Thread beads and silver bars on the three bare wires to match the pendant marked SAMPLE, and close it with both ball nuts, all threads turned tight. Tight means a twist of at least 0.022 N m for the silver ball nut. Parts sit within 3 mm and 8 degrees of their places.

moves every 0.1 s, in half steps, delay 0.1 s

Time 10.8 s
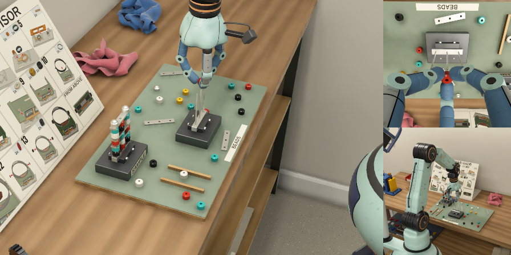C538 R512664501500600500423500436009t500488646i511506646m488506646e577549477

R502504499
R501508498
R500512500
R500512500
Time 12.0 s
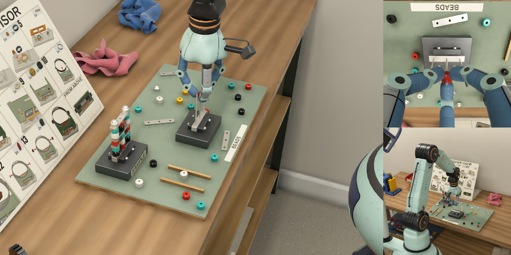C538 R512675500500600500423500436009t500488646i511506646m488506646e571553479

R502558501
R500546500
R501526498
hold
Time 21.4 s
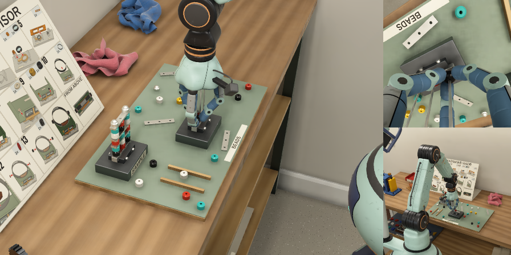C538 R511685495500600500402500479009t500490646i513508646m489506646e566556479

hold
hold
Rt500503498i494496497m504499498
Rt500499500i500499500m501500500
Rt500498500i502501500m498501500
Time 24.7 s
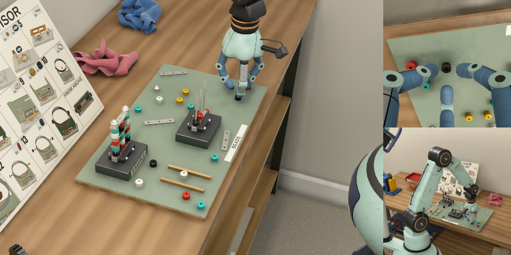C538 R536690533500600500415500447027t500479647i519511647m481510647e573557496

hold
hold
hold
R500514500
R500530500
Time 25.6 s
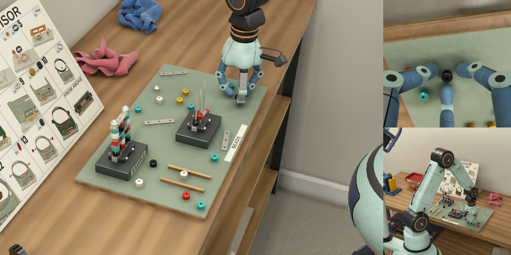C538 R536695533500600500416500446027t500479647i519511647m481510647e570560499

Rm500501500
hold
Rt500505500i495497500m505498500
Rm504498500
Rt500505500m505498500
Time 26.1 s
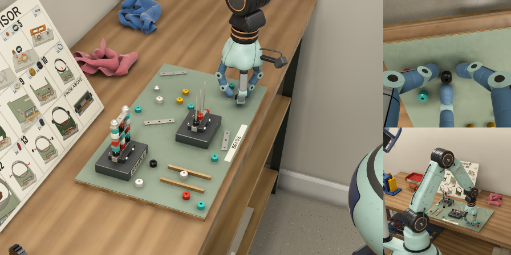C538 R536695533500600500416500446023t500481647i518510647m482510647e570560499

Rt500505500i494496499m505498500
Rt500505500i494496499m505498500
Rt500505500m505497500
Rt500500499i495497500m502498500
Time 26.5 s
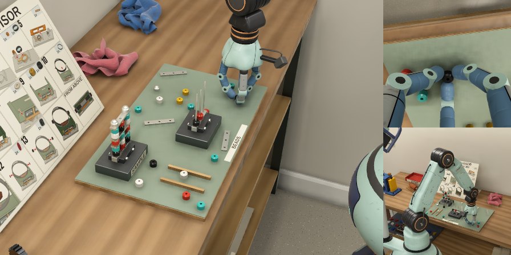C538 R536695533500600500416500446012t500487647i513508647m488508647e570560499

Rt500503498i496498498m503497498
Rt500506496i492496495m507495495
Rt500510496i489493493m511493493
Rt500509496
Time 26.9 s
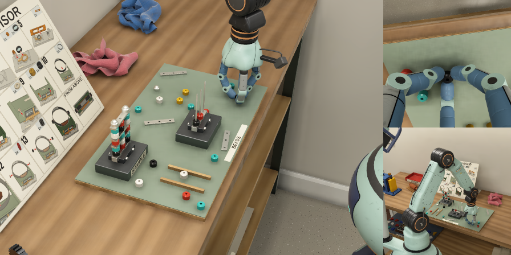C538 R536695533500600500416500446010t500488646i511507646m489507646e570560499

R502492501i490494494
R501478498
R492454490500494500500
R481432478500486500500
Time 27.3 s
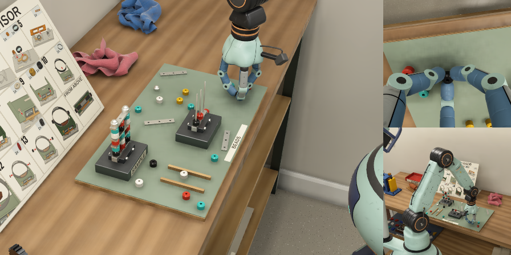C538 R536692532500600500416500445009t500488646i511506646m489507646e571559498

R468422464500472500500
R459420452500458500500
R453424444500454500500
R450430439500454500500
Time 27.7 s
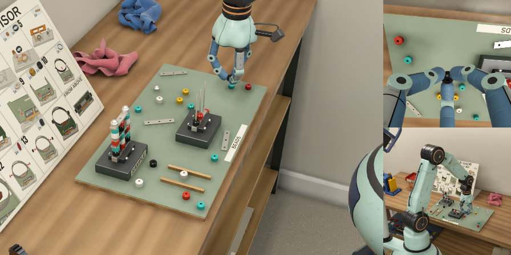C538 R528675523500600500432500427009t500488646i511506646m489507646e577552488

R449438436498454499500
R448448438498458499500
R460470450498472499500
R471494463498486499500
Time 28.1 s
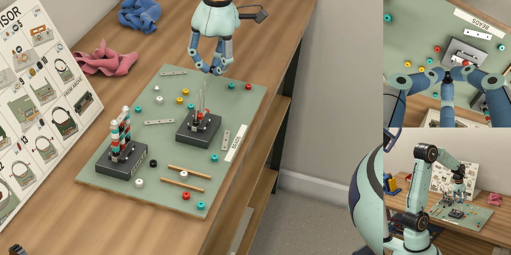C538 R516662509500600501460501408009t500488646i511506646m489507646e580548479

R484504481500494500500i490495495
R495504495
R500502500498500501500
hold
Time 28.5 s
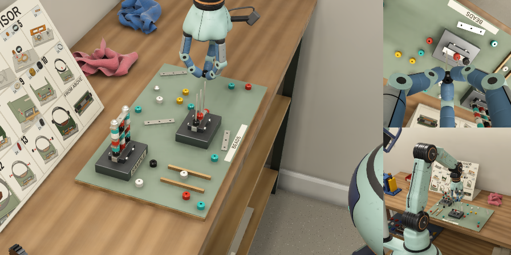C538 R514662506500600500463500407009t500488646i511507646m489507646e579549478

hold
R501510502
R503518503
R501514502
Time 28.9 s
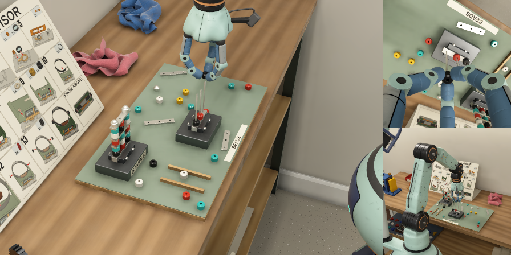C538 R515664506500600500463500407009t500488646i511507646m489507646e578549479

R502506501
hold
R500504500
R500506500
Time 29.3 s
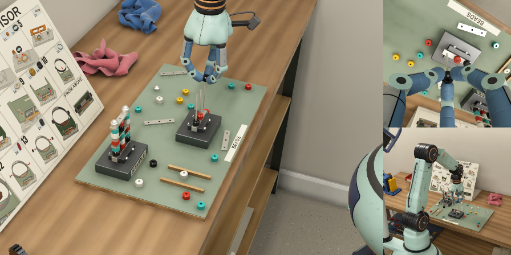C538 R515665506500600500463500407009t500488646i511507646m489507646e578549479

R500508500
hold
R500502500
hold
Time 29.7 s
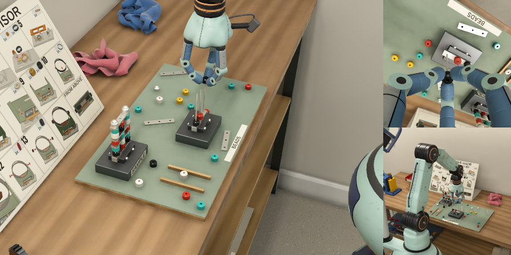C538 R515666506500600500463500407009t500488646i511507646m489507646e577550479

hold
R500520500
R500544500
R500558500
R501566498
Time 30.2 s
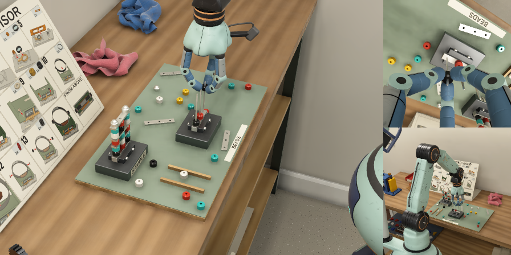C538 R515675507500600500463500407009t500488646i511507646m489507646e572552481

R502560499
R502550501
R500528500
hold
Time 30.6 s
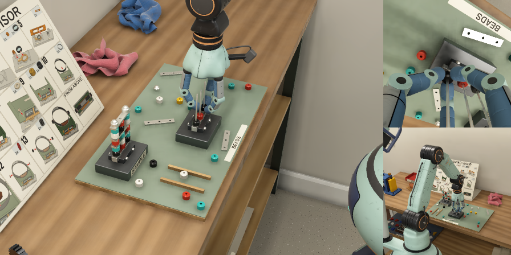C538 R515685507500600499463500407009t500488646i511507646m488507646e567556484

hold
hold
hold
Rt500504498i495497498m506496497
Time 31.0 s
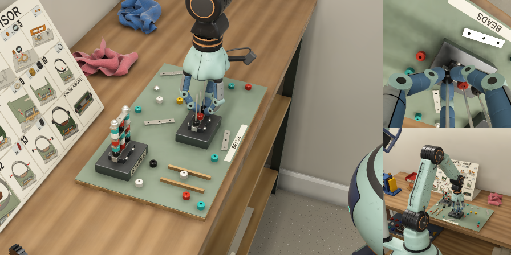C538 R515685506500600500463500407009t500488646i511507646m488507646e566557484

Rt500499500i499500500m501500500
Rt500498500i502501500m498501500
Rt500496500i503502500m496502500
Rt500492500i506504500m494504500
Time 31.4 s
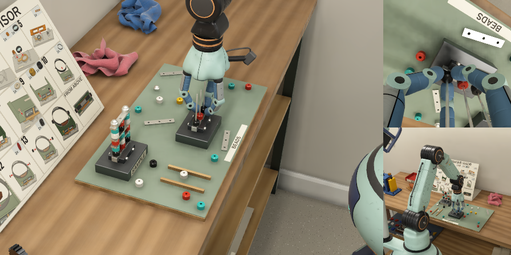C538 R515685506500600500463500407013t500486646i513508647m487508647e566557484

hold
Ri504502500m497502500
hold
hold
hold
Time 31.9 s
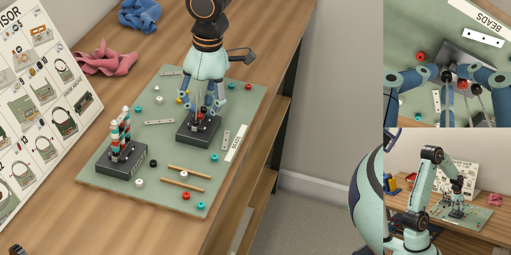C538 R515685506500600500463500407026t500479646i518511647m482511646e566557484

R500488500
R500466500
R500444500
R502430501
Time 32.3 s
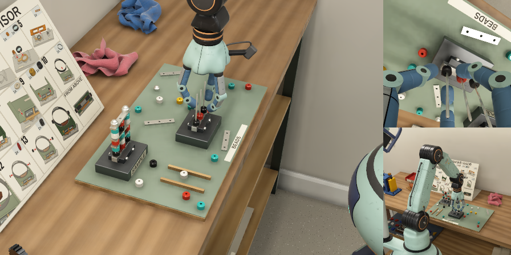C538 R515678506500600500463500407027t500479646i518511647m482511646e571554482

R500422500
R498420501
R484440512501502498500
R460476535500506500500
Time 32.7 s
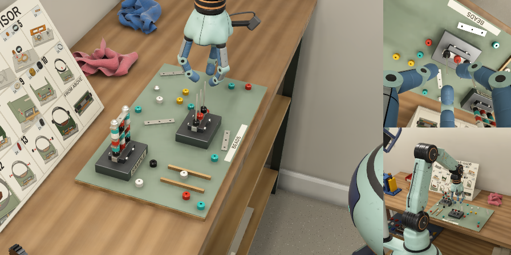C538 R514663507500600500462500407027t500479646i518511647m482511646e578549479

R441514550500512500500
R438542554500520500500
R440558552500526500500
R443566549502528501500
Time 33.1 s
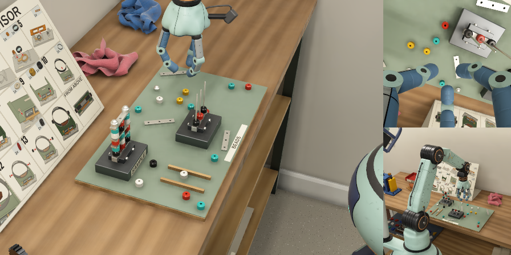C538 R501669519501600499450500414027t500479646i518511647m482511646e565558487

R449572542502526501500
R457574536501526502500
R468568527501522502500
R483554516502512501500
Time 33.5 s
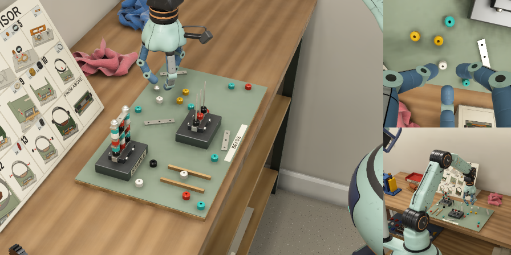C538 R492683526500600500435500424027t500479646i518511647m482511646e555568493

R494534507502506501500
R498514501
R500502500499500502500
hold
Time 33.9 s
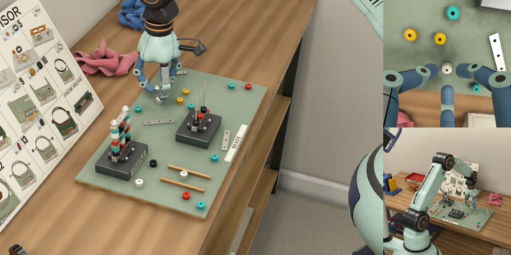C538 R490689528500600500432500426027t500479646i518511647m482511646e551574495

hold
R500516500
R500530500
R500530500
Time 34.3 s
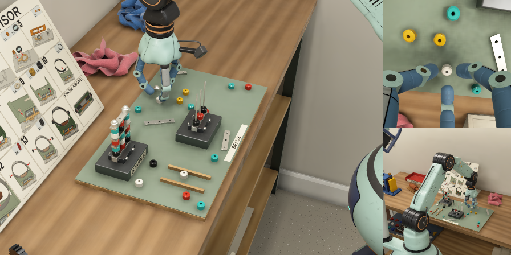C538 R490691528500600500432500426027t500479646i518511647m482511646e551574495

R500522500
R500512500
hold
hold
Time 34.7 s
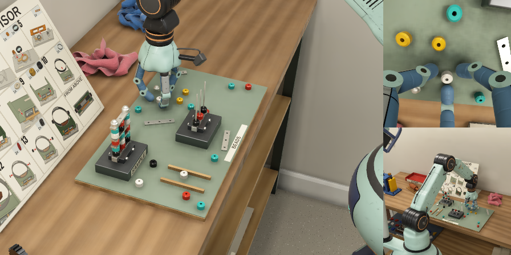C538 R490695528500600500432500426026t500479646i518511646m482511646e549577496

Rt500505500i496498500m504498500
hold
Rt500505500i496497500m504497500
Rt500505500i496497500m504497500
Rt500505500i496497500m504497500
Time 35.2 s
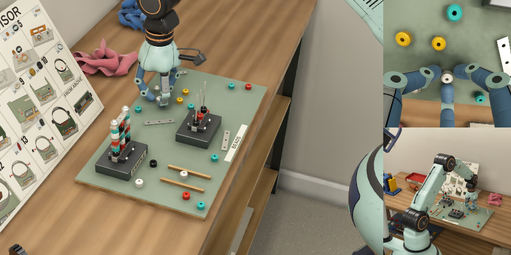C538 R490695528500600500432500426019t500483646i515509647m484510647e549577496

Rt500505500i495498500m505497500
Rt500505500i495498500m505497500
Rt500501500i498499499m502498499
Rt500503497i494496496m507496496
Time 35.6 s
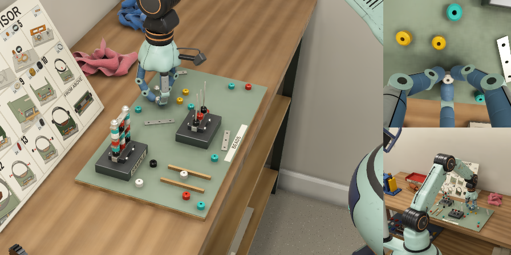C538 R490695528499600500432500426011t500489647i511507648m486508648e549576496

Rt500507496i490494494m511494494
Rt500508495i489494493m512493493
Rt500508496i490495494
R500492500
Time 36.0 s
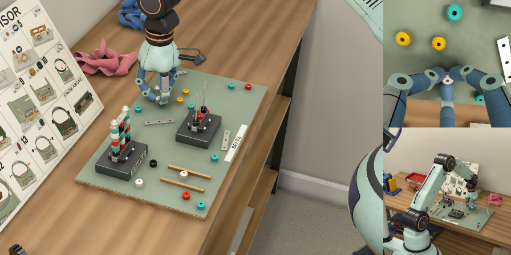C538 R490695528500600500432500426009t500489646i510505646m487507647e549577496

R500474500
R506452493
R515434481500502500500
R528426466500506500500
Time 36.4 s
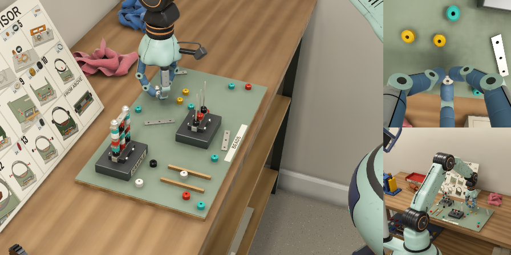C538 R491689527500600500432500426008t500489646i510505646m487507647e551573495

R540426453501508498500
R546430444501508498500
R548434438498510499500
R551442435498510499500
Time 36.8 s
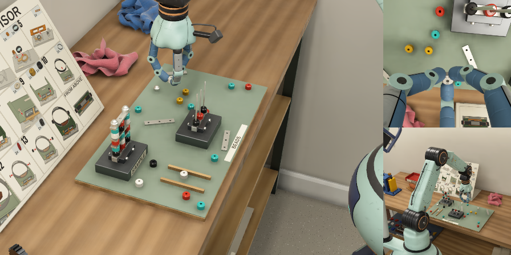C538 R499673518500600501429500430008t500489646i510505646m487507647e563560487

R553450436499510498500
R546466444499508498500
R535490456
R521504475i490497496
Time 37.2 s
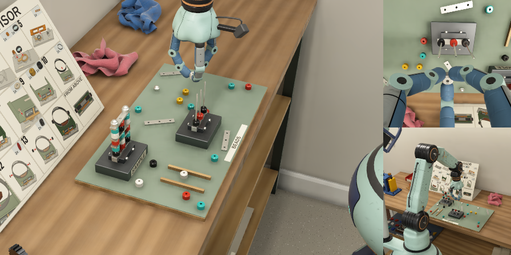C538 R511662503500600500424500435008t500489646i510505646m487507647e577549477

R509506490
R501504498
hold
hold
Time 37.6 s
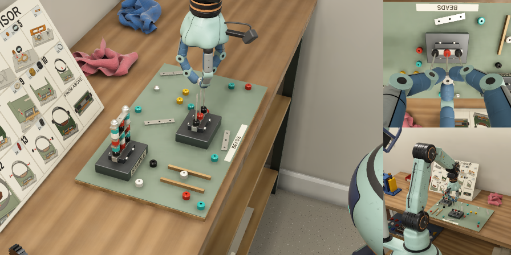C538 R512663500500600500424500435009t500489646i510505646m487507647e578549477

hold
R502506501
R506510502
hold
R502504501
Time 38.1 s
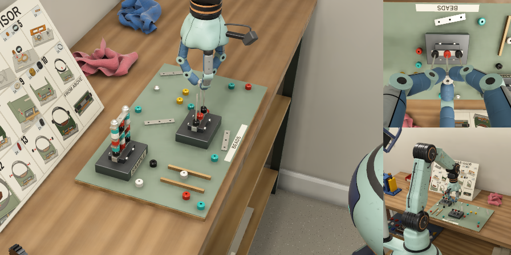C538 R513665501500600500424500435009t500489646i510505646m487507647e578549477

R500508500
R500512500
R498512499
R500510500
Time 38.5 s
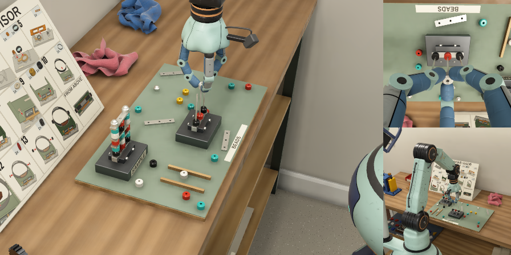C538 R513667501500600500424500435009t500489646i510505646m487507647e576550478

Rt500507497i489497494m511492493
hold
R500500500
hold
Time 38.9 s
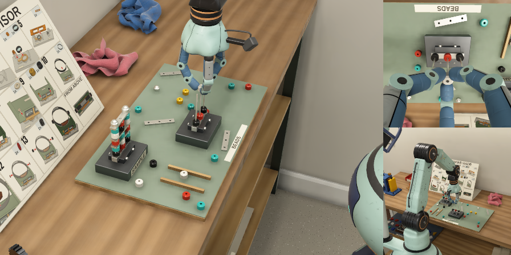C538 R513668501500600500424500435008t500489646i510506646m486507647e576550478

R500502500i491496495m513493493
R500516500
R500532500
R500546500
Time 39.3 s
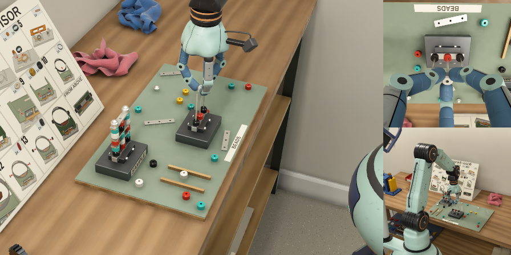C538 R513670501500600500424500435008t500489646i509506646m486507647e574551478

R502550501
R500546500
R500538500
R502522501
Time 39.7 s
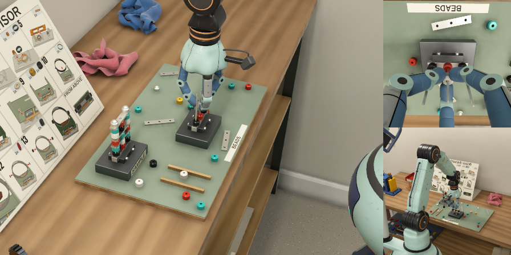C538 R513680501501600500424500435008t500489646i510506646m486507647e568555481

hold
R501500498
hold
Rt499505498i493497497m510495495
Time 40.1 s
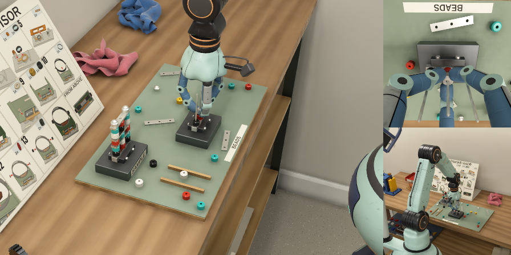C538 R513682501500600500424500435008t500489646i510506646m486507647e568555481

Rt500502499i498499499m503498498
Rt500499500i501501500m499501500
Rt500497500i503502500m497502500
Rt500495500i504502500m496502500
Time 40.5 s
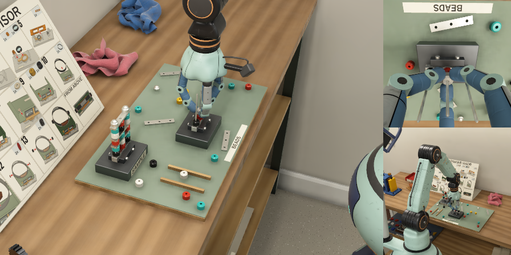C538 R513682500500600500424500435012t500488646i511506646m485508647e568555481

Rt500491500i507504500m494504500
Rm497502500
Rm499501500
Rm501500500
